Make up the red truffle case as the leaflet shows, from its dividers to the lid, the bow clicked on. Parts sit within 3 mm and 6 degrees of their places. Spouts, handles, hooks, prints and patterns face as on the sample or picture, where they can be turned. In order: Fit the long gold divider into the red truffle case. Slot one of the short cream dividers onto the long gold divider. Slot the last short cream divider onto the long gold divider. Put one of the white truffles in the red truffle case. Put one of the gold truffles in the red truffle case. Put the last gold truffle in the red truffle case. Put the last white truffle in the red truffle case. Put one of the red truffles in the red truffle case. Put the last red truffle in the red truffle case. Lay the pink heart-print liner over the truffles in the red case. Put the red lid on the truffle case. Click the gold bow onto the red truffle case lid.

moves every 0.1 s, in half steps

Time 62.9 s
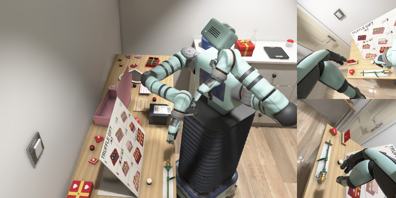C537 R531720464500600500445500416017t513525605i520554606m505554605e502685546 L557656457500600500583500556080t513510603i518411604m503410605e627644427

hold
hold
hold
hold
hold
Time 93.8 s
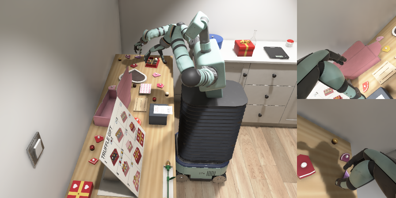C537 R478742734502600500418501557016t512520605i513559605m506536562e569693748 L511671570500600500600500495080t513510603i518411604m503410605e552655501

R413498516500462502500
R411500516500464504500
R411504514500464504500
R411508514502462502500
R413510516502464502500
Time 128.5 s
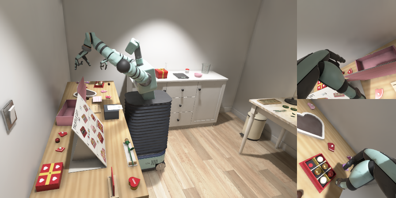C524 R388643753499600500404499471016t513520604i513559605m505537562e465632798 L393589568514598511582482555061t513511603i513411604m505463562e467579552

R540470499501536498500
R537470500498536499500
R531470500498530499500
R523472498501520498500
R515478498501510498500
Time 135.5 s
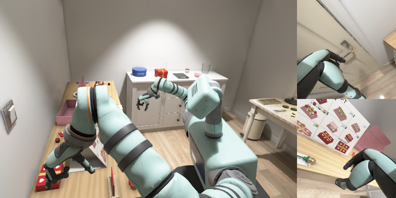C524 R504634511500600499402500522016t513520604i513559605m505537562e584623540 L461589331516598507591482536061t513511603i513411604m505463562e530579300

B499530442
B499533437
B500535434
B500537431
B500538428
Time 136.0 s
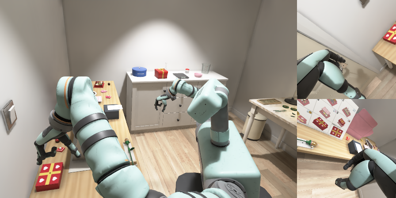C524 R532634511500600499411500545016t513520604i513559605m505537562e617623521 L447589347518598503598482513061t513511603i513411604m505463562e506579301

B500540424
B500541422
B500542420
L501498496 B500543418
B500544417
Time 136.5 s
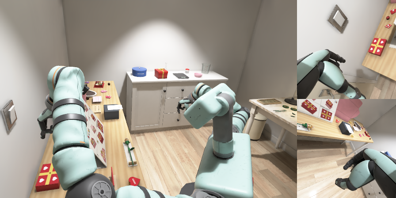C524 R566634503500600499428500570016t513520604i513559605m505537562e650623486 L436589372518598497597482483061t513511603i513411604m505463562e478579310

B500544417
B500544416
B500544416
B501544416
B501543418
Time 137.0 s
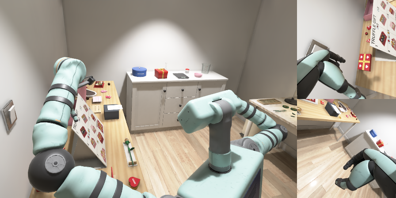C524 R598634482500600500454500589016t513520604i513559605m505537562e672623440 L433589400516598492587482453061t513511603i513411604m505463562e453579328

B500543419
B500542420
B500541422
B500540424
B500539427
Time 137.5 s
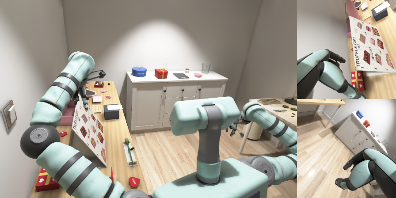C524 R621634455500600500483500599016t513520604i513559605m505537562e679623392 L438589426513598488569482429061t513511603i513411604m505463562e436579351

B500537430
B499535433
B499532437
B500530442
B500529446
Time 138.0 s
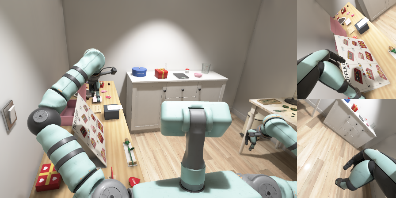C524 R632634428500600500508500600016t513520604i513559605m505537562e673623353 L448589446509598485549482415061t513511603i513411604m505463562e428579374

B499526450
B499523456
B499521461
B499518466
B499515471
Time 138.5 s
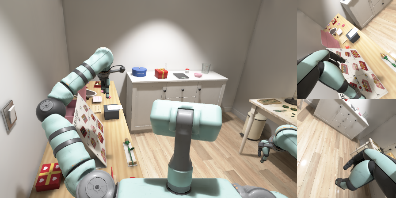C524 R636634410500600500525500597016t513520604i513559605m505537562e664623329 L457589457507598483534482408061t513511603i513411604m505463562e425579389

B500512477
B500509482
B500506488
B500503494
hold
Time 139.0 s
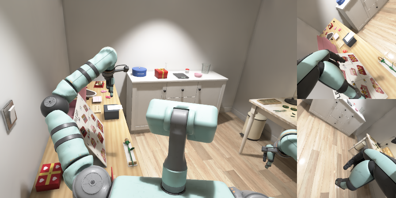C524 R637634403500600500530500595016t513520604i513559605m505537562e660623320 L461589461506598483528482406061t513511603i513411604m505463562e425579395

hold
hold
hold
hold
L479504502499500502500t500497501i500503501
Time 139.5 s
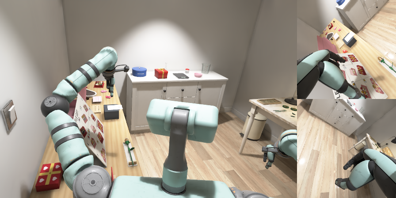C524 R637634403500600500530500595016t513520604i513559605m505537562e660623320 L461590461505598483528482406061t513511603i513411604m505463562e425579395

L458512509499502504500t500491501i500508501
L437522518500502506500t500489501i500511501
L419528523500502506500t500488500i500512500
L412530525498502508500t500489500i500512500
L410530525500502508500t500488500i500513500
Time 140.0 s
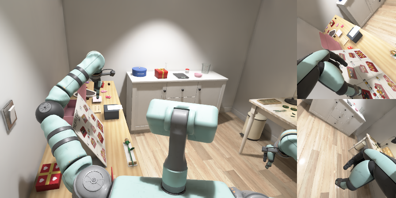C524 R637634403500600500530500595016t513520604i513559605m505537562e660623320 L441597467499598482527483405036t513495605i513428605m505463562e420585395

L412532525500502508500t500494500i500505500
L413532523499502510500t501484498i501515498m500500498
L413530523499502510500t500498500i500502500m500501500
L412530525500502508500i500502500m500500501
L414534524500504508500t499503501i499496501m500500501
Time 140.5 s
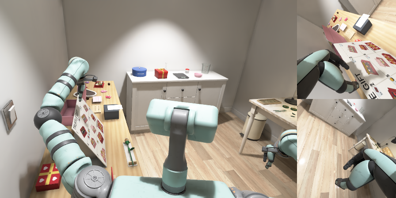C524 R637634403500600500530500595016t513520604i513559605m505537562e660623320 L417606475491598480527483405023t513486604i513437605m505464562e417592396

L417538521500506508500
L420540517500510506500t500499500
L426544513499512504500
L431548510499514504500
L436550507499516502500
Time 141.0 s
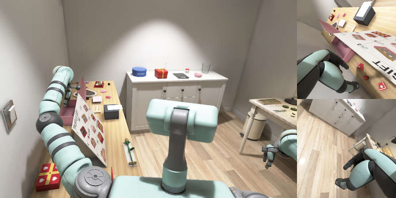C524 R637634403500600500530500595016t513520604i513559605m505537562e660623320 L396619479485597480517483403024t513486605i513436605m505463562e416598398

L443546505500516500500
L454542502500516500500
L461542499499516502500
L463544500499516502500
L464548502502514501500
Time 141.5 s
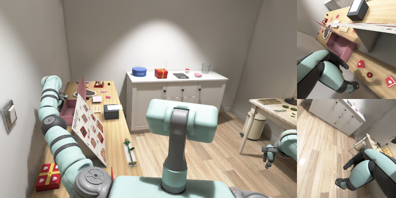C524 R637634403500600500530500595016t513520604i513559605m505537562e660623320 L383633481483597482502482402023t513486605i513436605m505463562e418604401

L468556504503512503500
L474558503505510505500
L480556505507508506500
L486554504509506507500
L491554504509504507500
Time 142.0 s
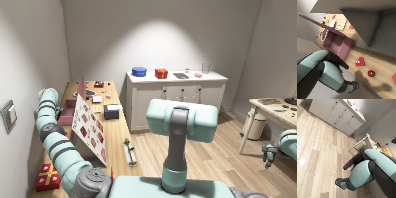C524 R637634403500600500530500595016t513520604i513559605m505537562e660623320 L377649483476596489495487401023t513486605i513436605m505463562e415612401

L492554506509502507500
L492554506510502507500
L494554507510502507500
L492554506509502507500
L492554506509504507500e499524498
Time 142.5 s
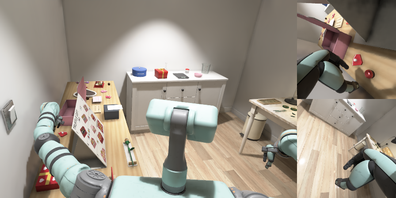C524 R637634403500600500530500595016t513520604i513559605m505537562e660623320 L374665486470595497493495400023t513486605i513436605m505463562e411622397

L494552507509504507500
L495544505509502507500
L497534503507502504500
L498518501
L499504498502500501500
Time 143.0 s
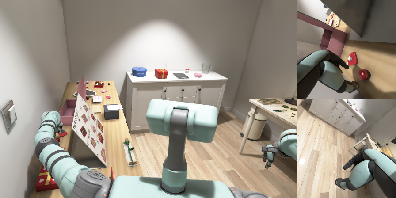C524 R637634403500600500530500595016t513520604i513559605m505537562e660623320 L372675488466594503491500400023t513486605i513436605m505463562e411627396

L501496496
hold
L501498498
L502510499
L503520497
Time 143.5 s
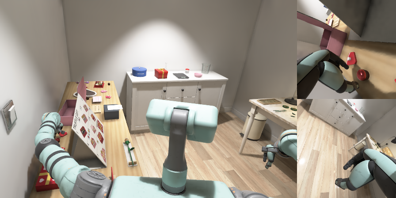C524 R637634403500600500530500595016t513520604i513559605m505537562e660623320 L373677488466594503491500400023t513486605i513436605m505463562e411628396

L503524497
L501524496
L501522496
L501516496
L501508498
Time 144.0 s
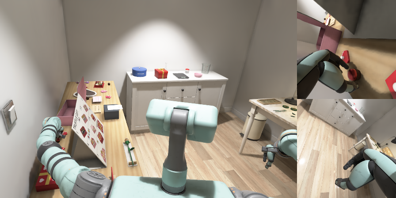C524 R637634403500600500530500595016t513520604i513559605m505537562e660623320 L373683488466594503491500400023t513486605i513436605m505463562e412631397

hold
hold
hold
hold
L503496497
L505494497
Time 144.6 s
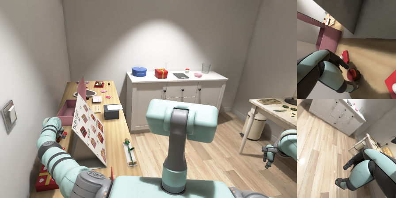C524 R637634403500600500530500595016t513520604i513559605m505537562e660623320 L373684488466594503491500400023t513486605i513436605m505463562e412631397

hold
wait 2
L499498496
L499500496
hold
hold
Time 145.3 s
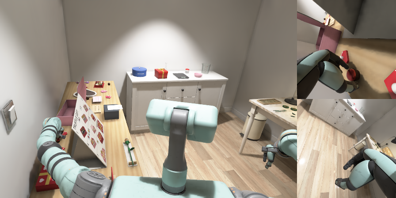C524 R637634403500600500530500595016t513520604i513559605m505537562e660623320 L373684488466594503491500400023t513486605i513436605m505463562e412631397

hold
Lt500495500i500505500
hold
Lt500495500i500506500
Lt500495500i500506500
L501496498t500496500i500506500
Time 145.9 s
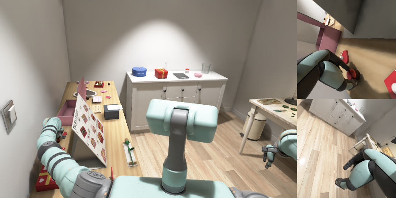C524 R637634403500600500530500595016t513520604i513559605m505537562e660623320 L373684488466594503491500400014t513480605i513443606m505463562e412631397

Lt500495500i500506500
Lt500498499i500503499
Lt500494498i501506498m500500498
L501486496m500500497
L503466497t500493499i501506499
L503448497m500500497
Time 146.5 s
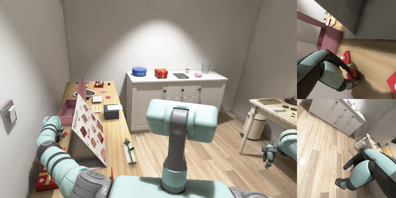C524 R637634403500600500530500595016t513520604i513559605m505537562e660623320 L373681488466594503491500400012t513479604i513445605m505463560e411630396

L505436495498500499500
L508428492494504498500
L511422489490506497500i501507498m500500498
L514420487487506494500
L514420485487506494500
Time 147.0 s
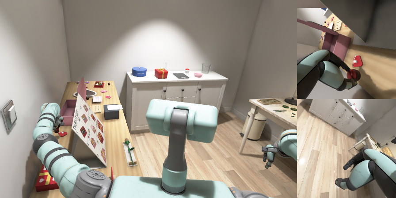C524 R637634403500600500530500595016t513520604i513559605m505537562e660623320 L375662486468595498488494401012t513479605i513445605m505463557e410621396

L516420486489508495500
L516418486489508495500
L518418486487506494500
L523418486489506495500
L532420488491506495500
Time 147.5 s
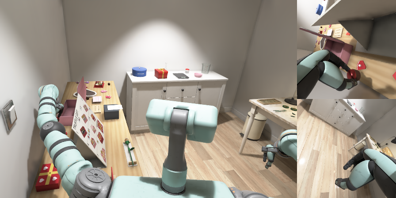C524 R637634403500600500530500595016t513520604i513559605m505537562e660623320 L380640483473596490480484403012t513479605i513445605m506463556e417609402

L543420489493504496500
L555422490492500498500
L560424492
L566426493499500498500e505468495
L568428494499500498500e513464499
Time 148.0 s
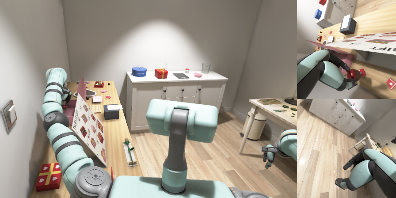C524 R637634403500600500530500595016t513520604i513559605m505537562e660623320 L395619481475596485479480404012t513479605i513445605m506463556e420599402

L571434491497498497500
L578442488
L583454484499500498500t501493499i500506499m500500499
L589472477499500498500
L591492471
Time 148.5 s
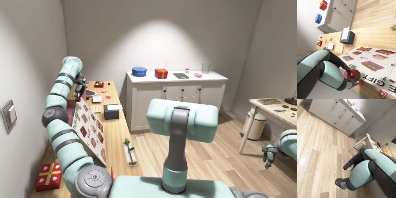C524 R637634403500600500530500595016t513520604i513559605m505537562e660623320 L417606478476596484479478405012t513479605i512445606m506463556e420594400

L588510466
L586524466
L584532465
L582534465499498498500
L585536463
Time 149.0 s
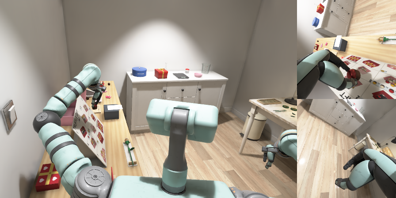C524 R637634403500600500530500595016t513520604i513559605m505537562e660623320 L441612469476596484480479404012t513478605i512444606m506463555e415596396

L584538465
L584536465
L582536465
L582536465
L582536465499500498500
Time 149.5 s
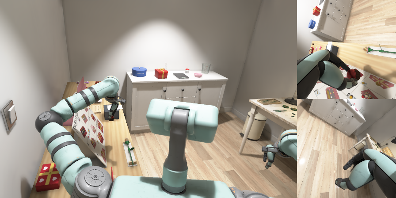C524 R637634403500600500530500595016t513520604i513559605m505537562e660623320 L464623460476596483480478404012t513478605i512444606m506463555e417597398

L582534465
L582532465
L580532466
L566528471
L548518478
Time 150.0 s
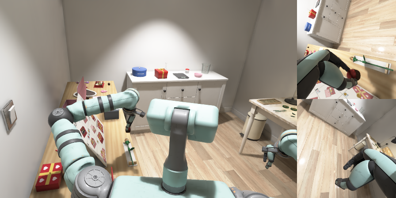C524 R637634403500600500530500595016t513520604i513559605m505537562e660623320 L486633451477596483480478404012t513478605i512444606m506463555e425596405

L527508485
L508502492
hold
L498498499
hold
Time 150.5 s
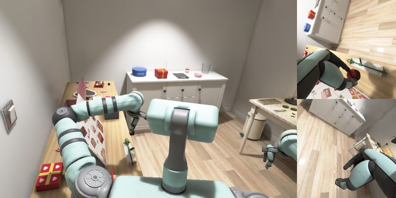C524 R637634403500600500530500595016t513520604i513559605m505537562e660623320 L490634450477596483480478404012t513478605i512444606m506463555e427596406

B500499501
B500497506
B501493512
B502489518
B503485525
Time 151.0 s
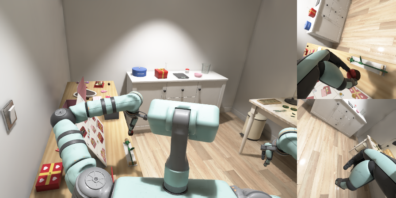C524 R637634407500600500527500596016t513520604i513559605m505537562e662623325 L488634449478596482483478404012t513478605i512444606m506463555e427596403

B503481531
B503478537
B504475542
B505472548
B506469553
